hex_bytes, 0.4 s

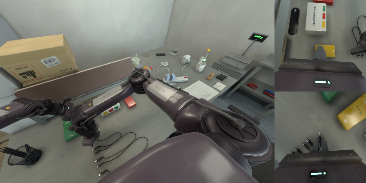R -271 626 169, -18 98 0, 1 1 100, 8. L -365 562 312, 50 82 29, 50 0 -86, 0. Base. Camera 665, 0 74 68, 100 0 0

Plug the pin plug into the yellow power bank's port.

87D89E8597227EACF1FF8800800800800800800FFF800800800
